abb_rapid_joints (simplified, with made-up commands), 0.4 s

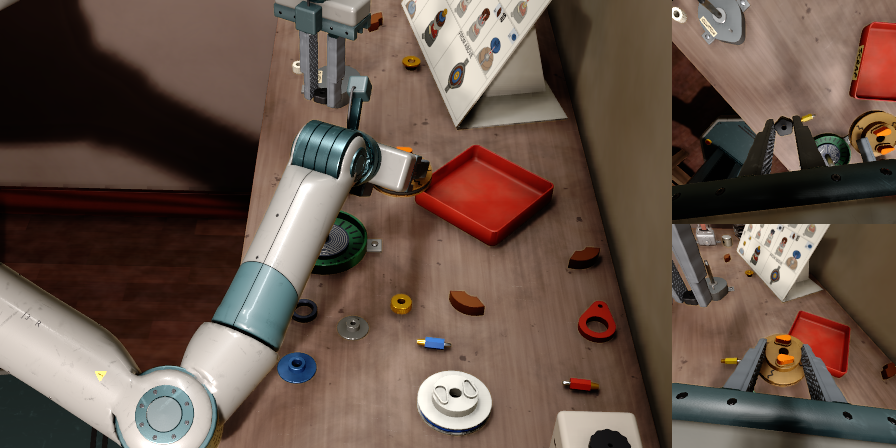R joints 67 36 -51 104 -105 63 2, 720 -58 118, 45 68 -58, 83 -56 -1, 54. L joints 107 24 -92 90 -75 95 119, 627 87 141, 0 0 -100, 80 -60 0, 28. Torso joints 591. Base. Camera 513 -1127 951, 8 75 -66, 99 -11 0
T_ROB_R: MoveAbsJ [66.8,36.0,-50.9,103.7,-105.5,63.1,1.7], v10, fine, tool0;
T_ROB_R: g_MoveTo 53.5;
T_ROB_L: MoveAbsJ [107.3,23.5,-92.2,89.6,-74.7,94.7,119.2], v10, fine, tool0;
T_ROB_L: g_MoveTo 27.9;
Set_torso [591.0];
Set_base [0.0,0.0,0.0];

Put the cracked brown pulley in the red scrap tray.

T_ROB_R: MoveAbsJ [69.7,23.8,-54.9,90.3,-129.5,63.6,21.1], v300, fine, tool0;
T_ROB_R: g_MoveTo 43.5;
T_ROB_L: MoveAbsJ [107.3,23.6,-92.2,89.7,-74.6,94.7,119.3], v10, fine, tool0;
T_ROB_L: g_MoveTo 0.0;
Set_base [0.1,0.0,0.0];
